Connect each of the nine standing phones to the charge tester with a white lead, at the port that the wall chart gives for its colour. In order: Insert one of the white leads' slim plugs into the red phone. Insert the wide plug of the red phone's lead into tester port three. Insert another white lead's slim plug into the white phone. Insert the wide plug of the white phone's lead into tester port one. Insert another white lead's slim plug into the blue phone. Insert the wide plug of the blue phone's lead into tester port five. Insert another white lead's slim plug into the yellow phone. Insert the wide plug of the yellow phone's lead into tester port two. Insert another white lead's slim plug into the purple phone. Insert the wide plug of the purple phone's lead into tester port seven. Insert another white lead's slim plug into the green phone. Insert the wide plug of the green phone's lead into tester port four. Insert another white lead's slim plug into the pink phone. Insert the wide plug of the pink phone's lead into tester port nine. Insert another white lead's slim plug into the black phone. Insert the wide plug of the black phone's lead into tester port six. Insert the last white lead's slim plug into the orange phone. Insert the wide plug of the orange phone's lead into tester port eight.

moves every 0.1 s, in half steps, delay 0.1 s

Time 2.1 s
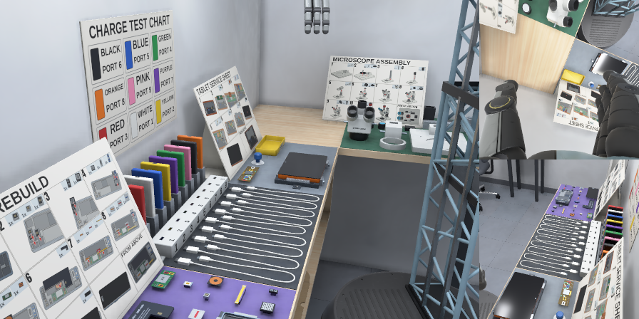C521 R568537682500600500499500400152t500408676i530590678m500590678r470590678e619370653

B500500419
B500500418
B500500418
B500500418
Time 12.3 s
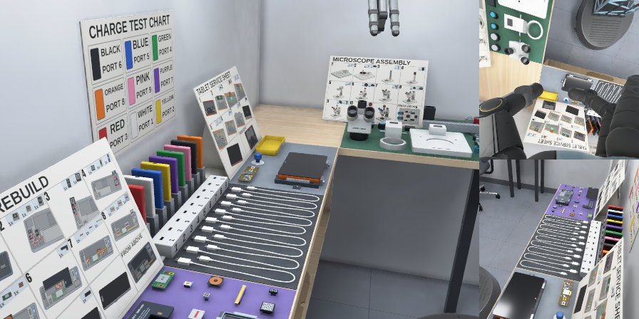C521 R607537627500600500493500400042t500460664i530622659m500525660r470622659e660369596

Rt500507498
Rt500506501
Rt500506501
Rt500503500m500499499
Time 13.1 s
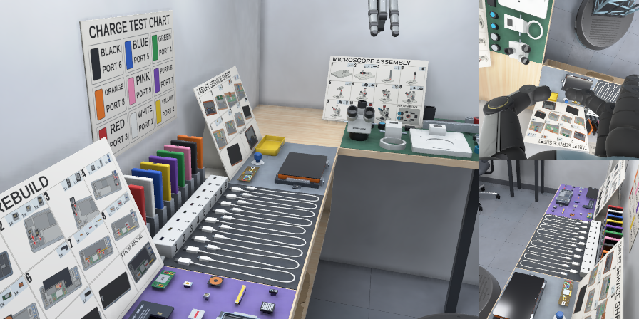C521 R607537627500600500493500400023t500474657i530620661m500520659r470620661e660369596

Rt500501500i500505496r500505496
hold
Ri500503497r500503497
Ri500504496r500504496
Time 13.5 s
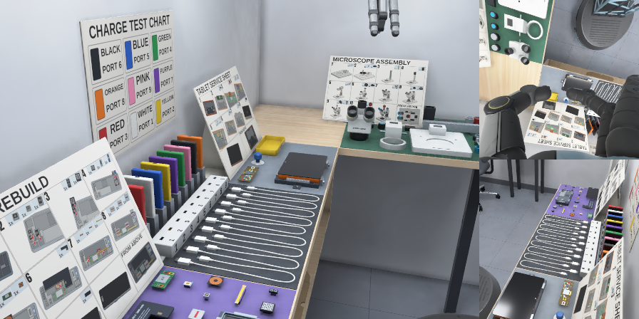C521 R607537627500600500493500400025t500474658i530622660m500523660r470622660e660369596

hold
R499498498i500503497r500503497
Re502502496
hold
Ri500503497r500503497e508506493
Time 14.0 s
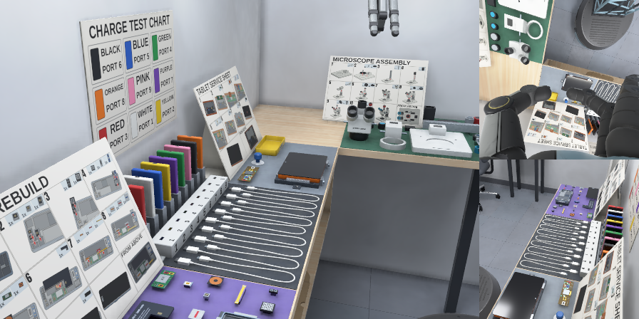C521 R607537627500600500493500400025t500475658i530620661m500523660r470620661e660369596

Ri500503497r500503497e508508491
Re510510490
Ri500503497r500503497e509508488
Ri500503497r500503497e509510488
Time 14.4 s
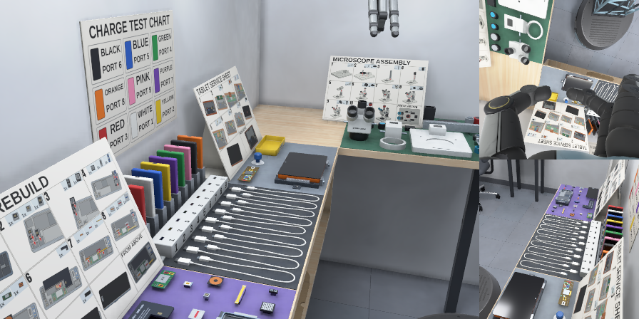C521 R607537627500600500493500400025t500475658i530618663m500523660r470618663e661371594

Ri500503497r500503497e513512486
Ri500504496r500504496e514514485
Re513514483
R498498501i500506495r500506495e512514481
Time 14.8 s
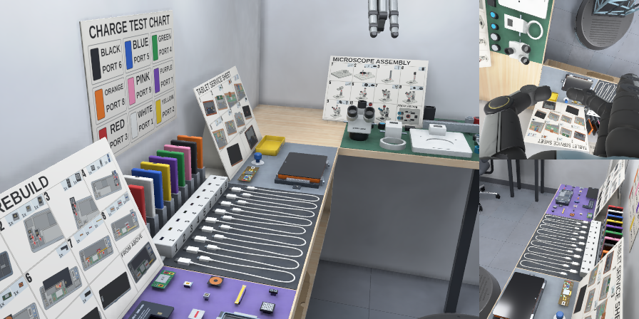C521 R607537627500600500493500400025t500475658i530615665m500523660r470615665e664373591

Re514518480
Re516520479
Ri500505496r500505496e515520478
Ri500505496r500505496e514520476
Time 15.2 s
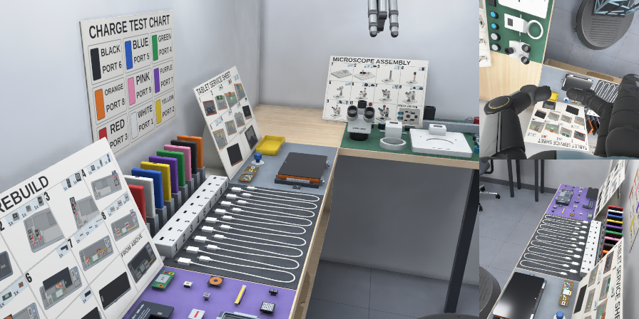C521 R607537627500600500493500400025t500475658i530618663m500523660r470618663e666377587

Ri500505496r500505496e514522476
Ri500505496r500505496e514522476
Re514522476
Re511522475
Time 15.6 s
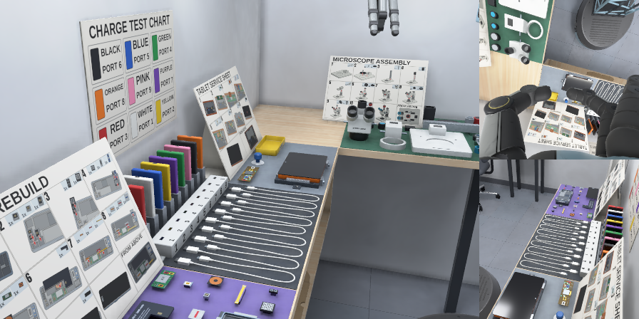C521 R607537627500600500493500400025t500475658i530623659m500523660r470623659e669381581

R500500500e511524475
Ri500502498r500502498e511524475
Re510524476
Re510524476
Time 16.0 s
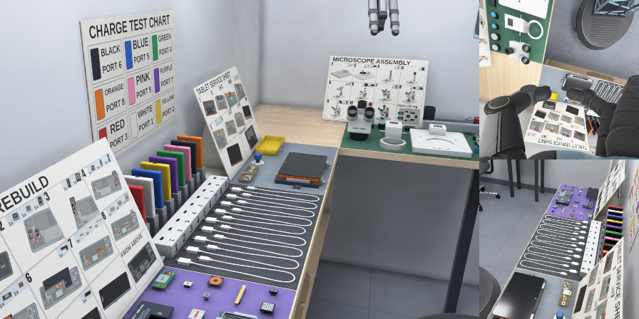C521 R607536627500600500493500400025t500475658i530623659m500523660r470623659e672386576

Rr500503497e509524474
Ri500503497e507526475
Re507526475
Re507526475
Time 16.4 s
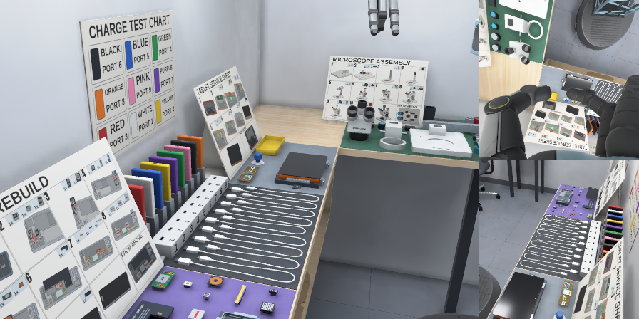C521 R607536627500600500493500400025t500475658i530623659m500523660r470623659e673391570

Re505526476
R501500502e504526475
Re504528475
Re504530475
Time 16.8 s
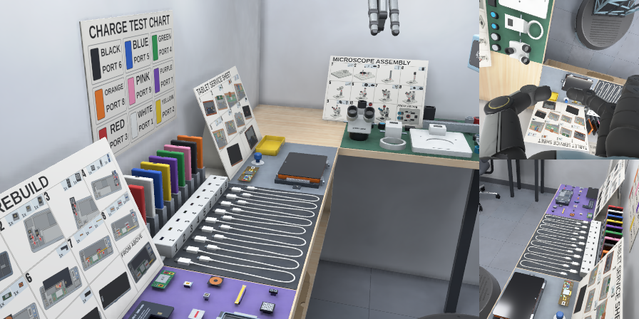C521 R607536627500600500493500400025t500475658i530622659m500523660r470623659e675397565

Re504530475
Re502530476
Re501530477
Re500526479
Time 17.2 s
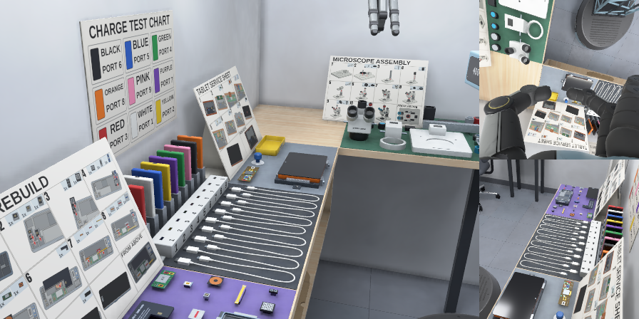C521 R607536627500600500493500400025t500475658i530622659m500523660r470623659e675403559

R500502500e499524482
Re501520486
Re500518488
Re500516488
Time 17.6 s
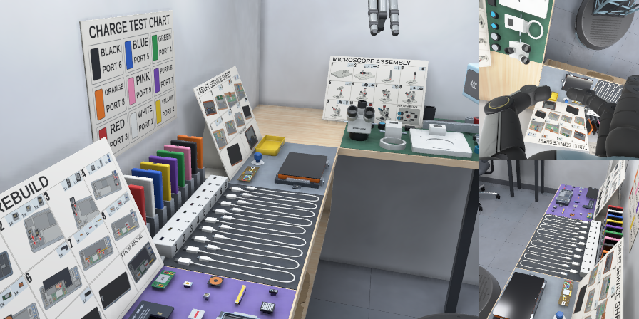C521 R607537627500600500493500400025t500475658i530622659m500523660r470623659e675408555

Re499516489
hold
Re501510493
hold
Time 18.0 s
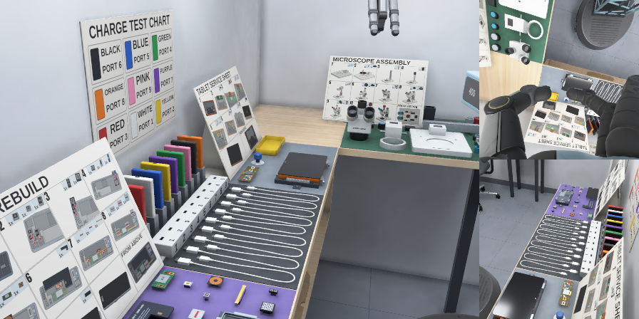C521 R607537627500600500493500400025t500475658i530622659m500523660r470623659e675411552

hold
hold
hold
R500502500
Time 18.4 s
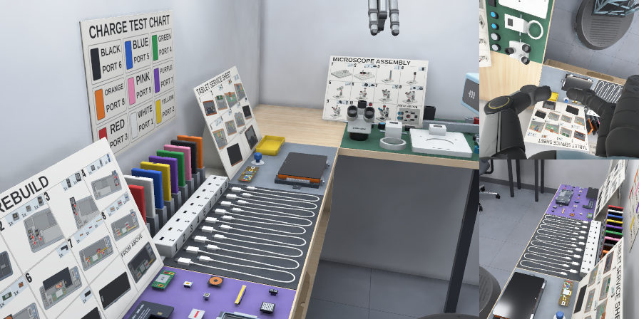C521 R607536627500600500493500400025t500475658i530622659m500523660r470623659e675412552

hold
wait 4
R500502500
R499504498500498500500
R499504498
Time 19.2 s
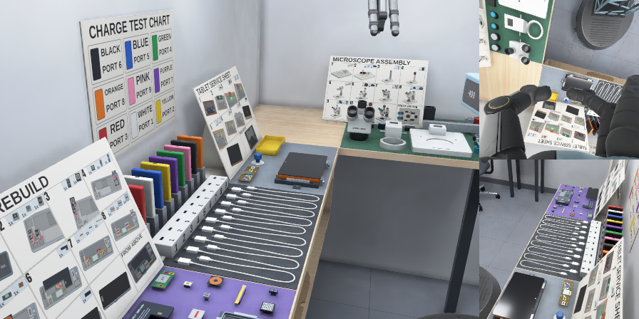C521 R607537627500600500493500400025t500475658i530622659m500523660r470623659e675412552

R499504498501498497500
R499506498501498497500
R499506498499498498500
R501506497499496498500
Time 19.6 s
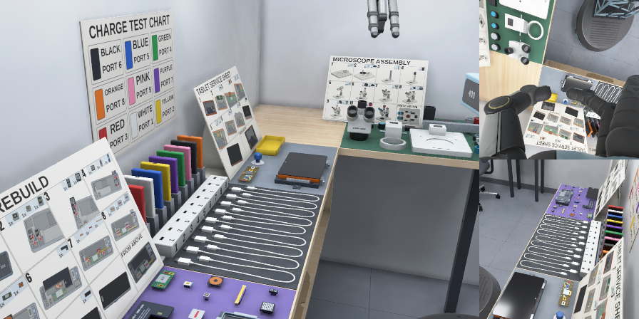C521 R607538627501600500495500400025t500475658i530622659m500523660r470623659e675412553

R499508498501496497500e493504499
R498508497501496497500e491504500
R498508497501496497500e493504504
R501510497498494497500e492502507
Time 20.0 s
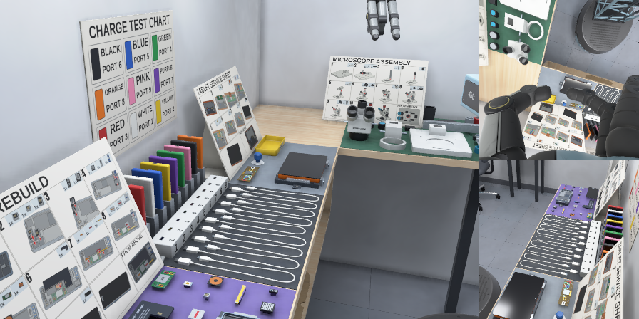C521 R607540626503600500498500400025t500475658i530622659m500523660r470623659e674413553

R499512498498494497500
R496512498500494496500
R498512497500494496500
R500514496500494496500
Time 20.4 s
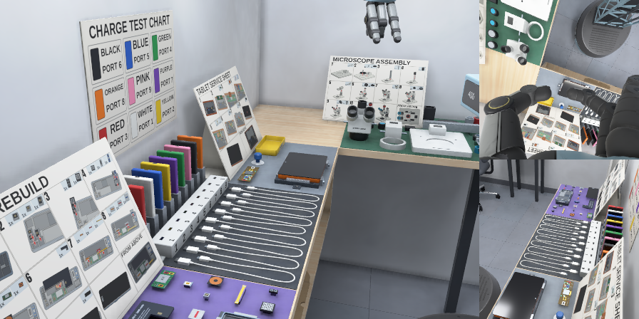C521 R606542626506600500503500400025t500475658i530622659m500523660r470623659e672414555

R501516497500494496500
R498516497500492496500e487502505
R497514495500492496500
R497514495502492495500
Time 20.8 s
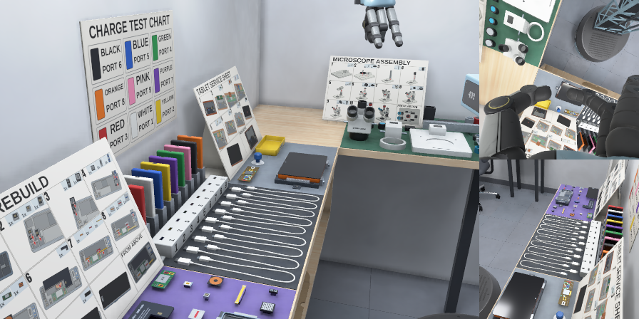C521 R606546625509600500508499400025t500475658i530622659m500523660r470623659e671415557

R498516497502492495500
R498518497499490494500e484504509
R497518495499490494500e480504509
R497520495501490493500e483504510
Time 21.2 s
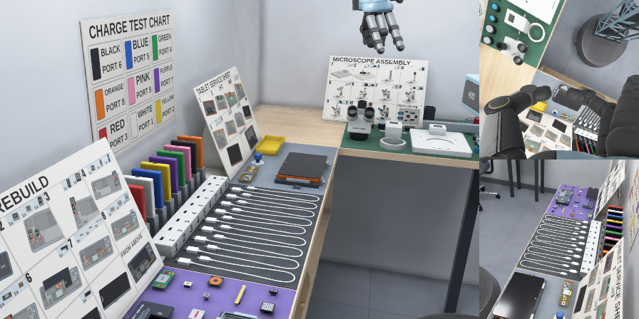C521 R606549624513599500515498401025t500475658i530622659m500523660r470623659e668415559

R497520495501490493500e484506512
R497520495501490493500e484506512
R496520493501488493500e483506510
R498520492501488493500e480506509
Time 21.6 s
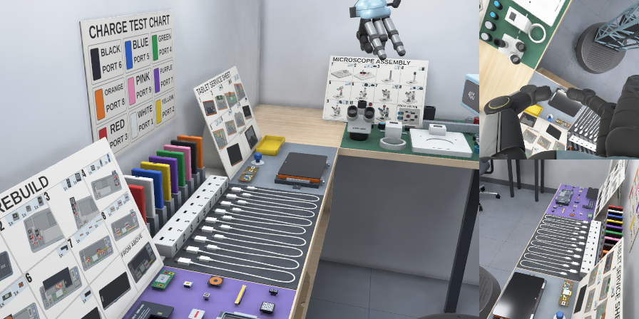C521 R605554623518598502522498402025t500475658i530622659m500523660r470623659e664417561

R499522494499488494500e478506510
R497522495500488491500e476506511
R497522495500486491500e476508511
R494522494500486491500e478508510
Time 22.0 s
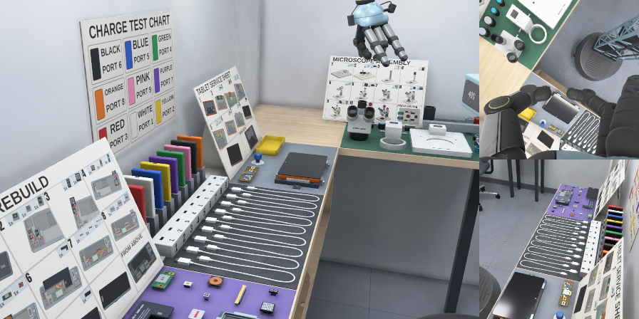C521 R605558622524597503531496405025t500475658i530622659m500523660r470623659e660418564

R496522493500486491500e475508509
R496522493501486490500e474506508
R496522493501486490500e473506509
R496522493500484491500e472508507
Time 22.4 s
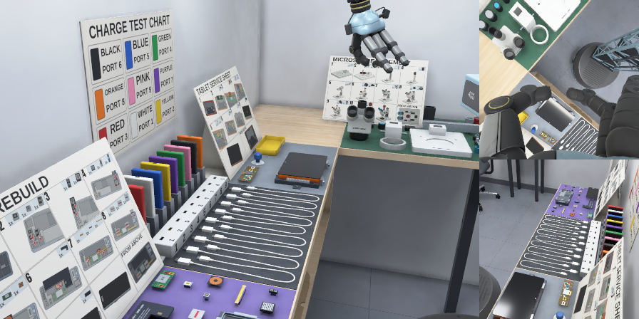C521 R604563621530595506541493409025t500475658i530622659m500523660r470623659e655420566

R496524493500484491500e472508507
R496524493501484490500e469508506
R496522493501484490500e467508507
R496522493500482488500e466510505
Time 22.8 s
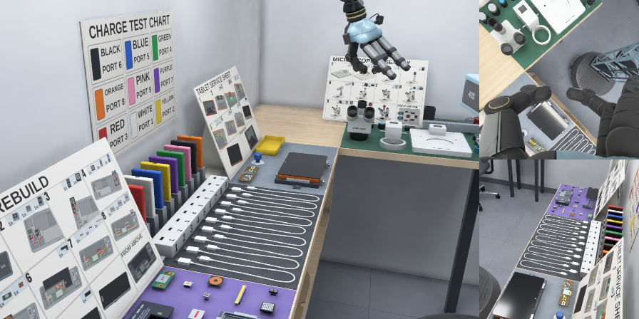C521 R604568619535593510551490414025t500475658i530622659m500523660r470623659e648422568

R496522493500482488500e465510504
R494524494500482488500e465510504
R494522494501482490500e464510502
R496522493500482488500e463510500
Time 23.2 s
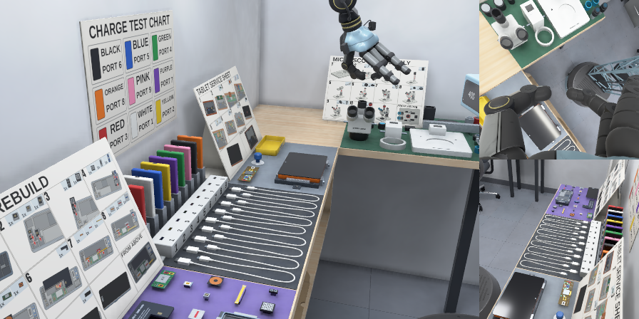C521 R603573618541590515561485422025t500475658i530622659m500523660r470623659e641424569

R496520493502480487500e461510499
R494520494502480487500e461512499
R494520494502480487500e460512498
R493520495500480488500e459512496
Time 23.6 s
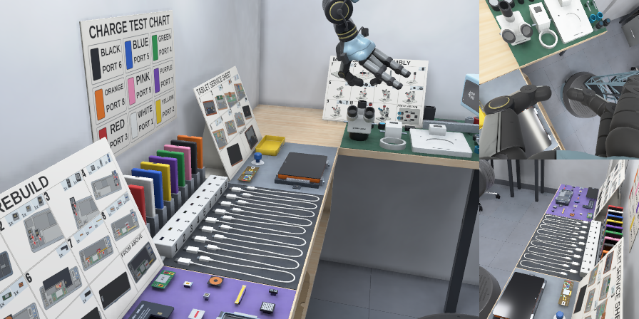C521 R602578617546586522570480432025t500475658i530622659m500523660r470623659e633426569

R493518495502480487500e458512494
R493518495502480487500e457512492
R492518493502478487500e456512491
R492516493501478486500e455514489
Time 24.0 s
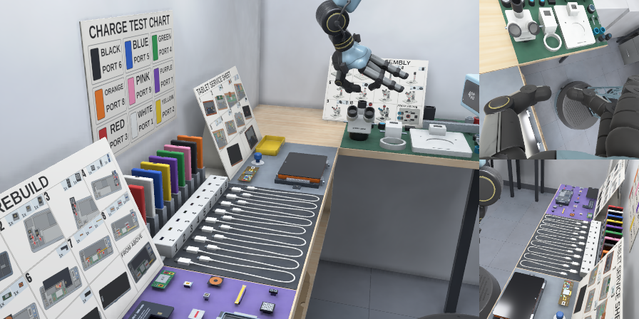C521 R600582616550581530577473443025t500475658i530622659m500523660r470623659e624429568

R491516496501478486500e454514487
R489516497502478487500e454514484
R488514495504478486500e453514483
R488512495503478485500e453514483
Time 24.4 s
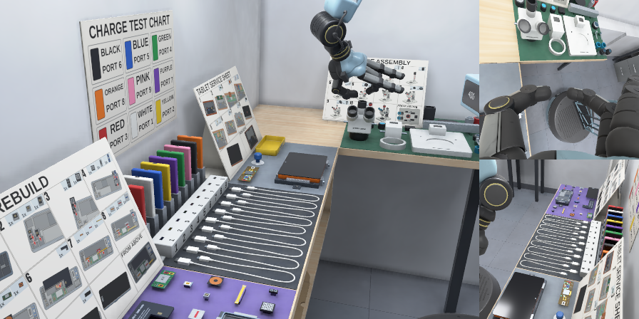C521 R599585616553576539583465456025t500475658i530622659m500523660r470623659e615432566

R488512495503478485500e454514480
R486512496503476485500e455514477
R486510496504476486500e456514474
R485508497504476486500e455512473
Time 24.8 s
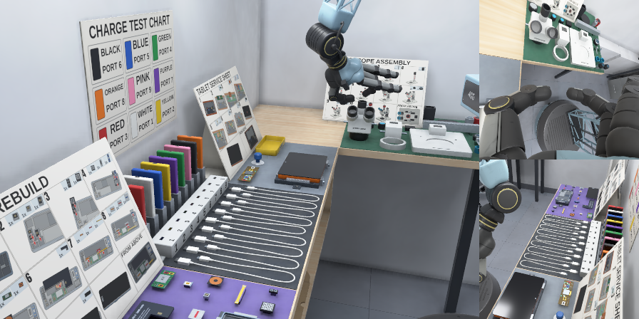C521 R596588615553569550585456470025t500475658i530622659m500523660r470623659e605435562

R485506497503476485500e454514471
R482506496503476485500e455516468
R481504495505476484500e455516466
R481504495506476485500e455516466
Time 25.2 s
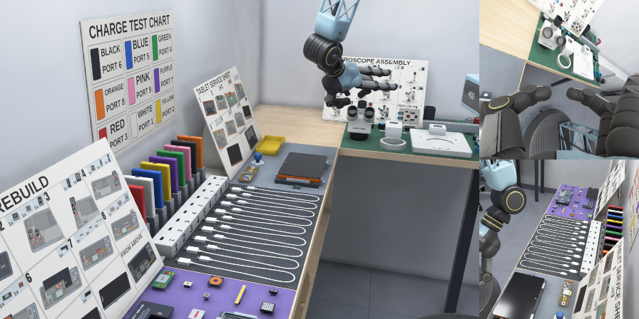C521 R592589615550562560584448484025t500475658i530622659m500523660r470623659e595438555

R479504496506476485500e456516463
R477502497505476484500e457516460
R476500495505474484500e460516458
R476498495505474484500e462516457
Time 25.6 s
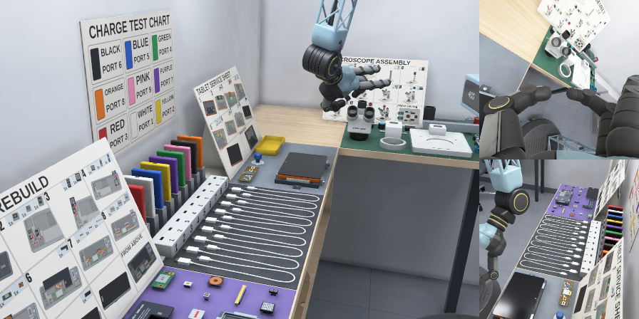C521 R587589614545554571578438497025t500475658i530622659m500523660r470623659e586441548

R474498494506476485500e461516455
R471496493507476484500e462518453
R471496493507476484500e463518450
R472494491506474483500e464518449
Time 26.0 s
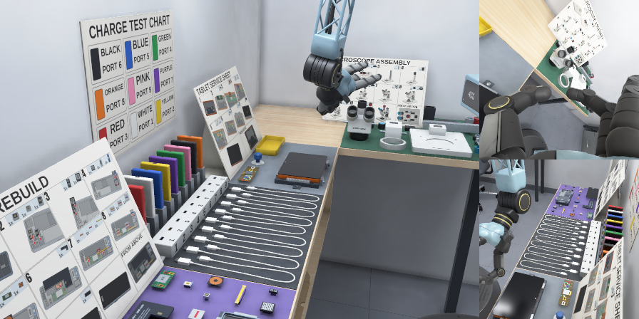C521 R581589614537546580570429508025t500475658i530622659m500523660r470623659e578445538

R469492490506474483500e468516447
R467492491507476484500e470518446
R466492489507476484500e471518445
R465490487507476484500e473518444
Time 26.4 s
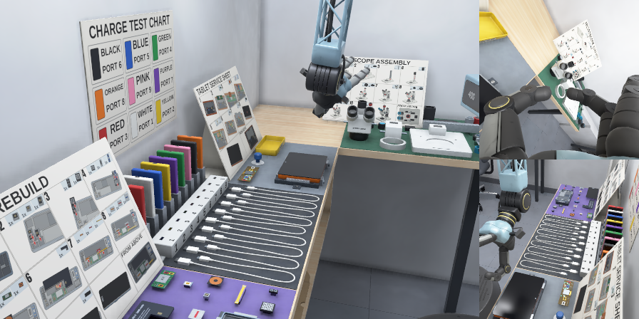C521 R574587612527539588558421517025t500475658i530622659m500523660r470623659e571448527

R464488488509474483500e474518441
R463486491509472483500e475520440
R459486496511468482500e474524441
R454482501514464480500e475528443
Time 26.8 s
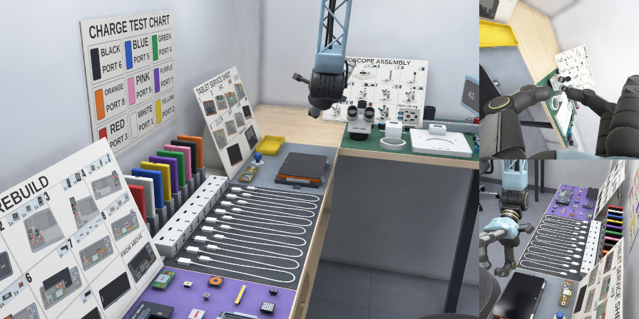C521 R566584610513531594544413522025t500475658i530622659m500523660r470623659e566452515

R455482505516462479500e476530449
R457484508514464480500e477530460
R459488509512464481500e479528466
R462492506511464482500e481530470
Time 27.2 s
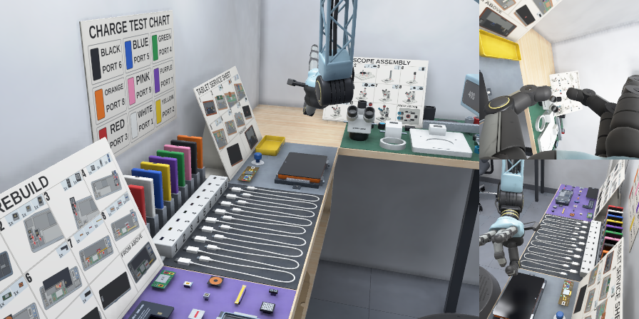C521 R556580611491521597524405522025t500475658i530622659m500523660r470623659e561457504

R462494498511464482500e482530469
R462496494508464482500e484528468
R463500491508466482500e485528469
R464504486506466483500e486528471
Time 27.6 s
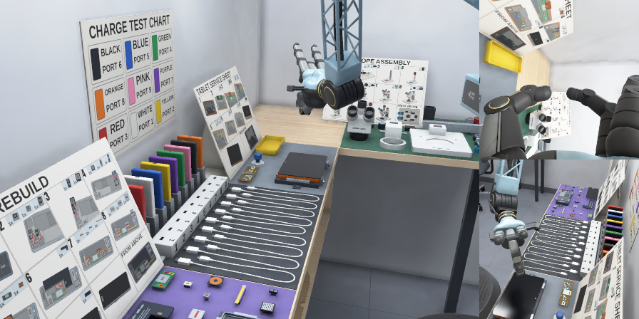C521 R547579611469517593504402520025t500475658i530622659m500523660r470623659e558463497

R467506482505466481500e488528470
R469506478505468481500e487526468
R473510476504468482500e488526470
R475514473501468481500e489526469
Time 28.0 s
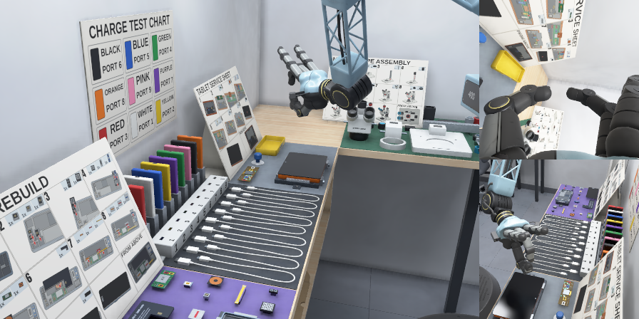C521 R539580606450520584486402515025t500475658i530622659m500523660r470623659e555468490

R478516469500470479500e494526469
R480516465502470478500e493524467
R481518462500470479500e495526466
R477518455500470479500e497524463
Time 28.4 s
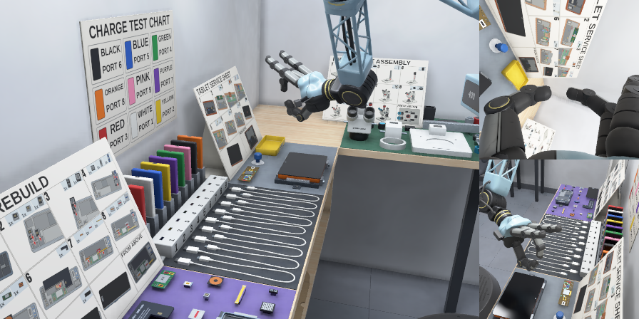C521 R534584599436528572468406508025t500475658i530622659m500523660r470623659e553474483

R470520446500468479500e499522454
R462518437500468479500e504520447
R457518432500468479500e509516442
R456514431501470481500e512514440
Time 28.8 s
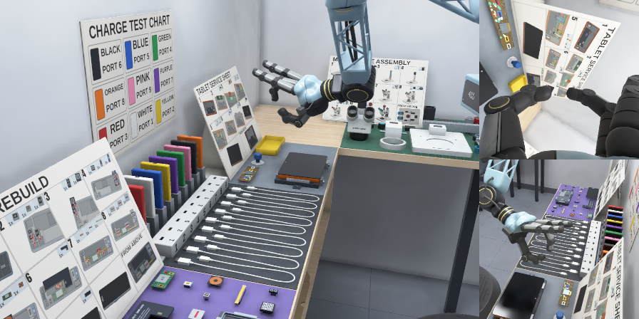C521 R527589586426539556453412499025t500475658i530622659m500523660r470623659e554479473

R460512433502472483500e514512444
R461512430504472482500e517510445
R463512431504472482500e517510445
R466510432505472484500e518510446
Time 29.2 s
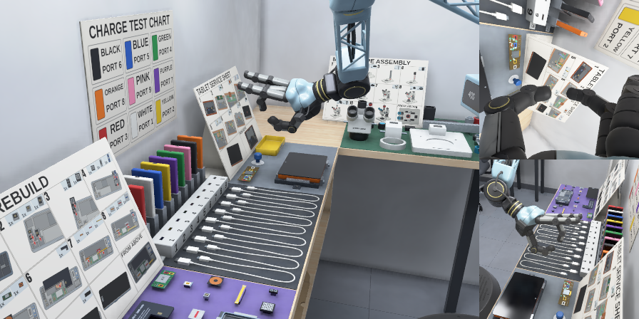C521 R518592571422548540442420486025t500475658i530622659m500523660r470623659e557481460

R472510433505474484500e520510450
R477508435505476484500e523508450
R480508436505476484500e523508450
R482508439507476484500e523510450
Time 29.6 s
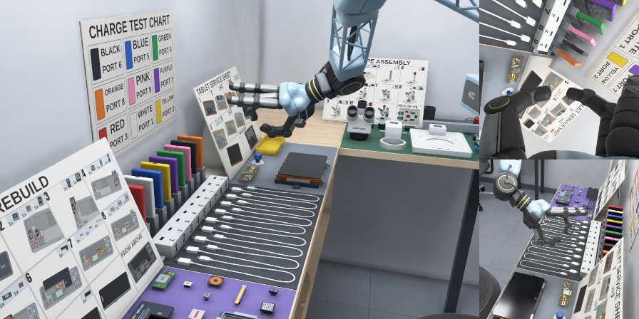C521 R512594556422557528437428471025t500475658i530622659m500523660r470623659e561483448

R484508440507476484500e524510452
R488504442507478484500e526510453
R491504443507478484500e527508457
R493504447508478486500e526508456
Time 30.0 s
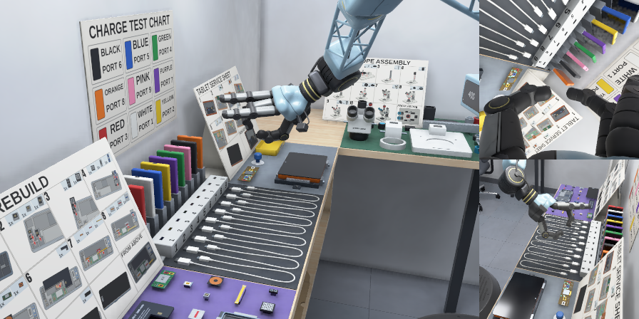C521 R509596543426565518435438456025t500475658i530622659m500523660r470623659e566486437

R494504448508480486500e527508459
R496502452508480486500e527504459
R497502454508480486500e527506462
R498500455509480488500e527508462
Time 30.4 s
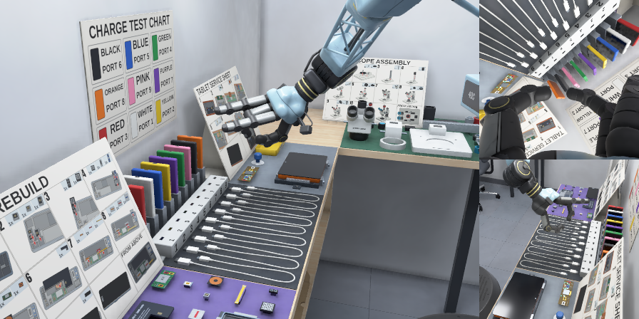C521 R508597532431571511437448442025t500475658i530622659m500523660r470623659e572487428

R500500456509482488500e528510464
R502498460509484488500e529506465
R502500462509484488500e529504465
R503498464510484490500e528506468
